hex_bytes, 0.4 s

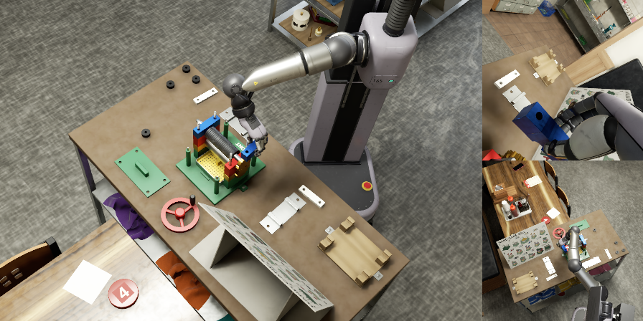R 125 1408 974, -4 100 -4, 68 0 -73, 19, tips 9 25 106, 18 56 107, 3 57 108, -11 69 102. Base. Camera 1646, 5 84 54, 100 -6 0

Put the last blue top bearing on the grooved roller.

73D6AF860800800800F40800800800800800800800800800800800800800800800
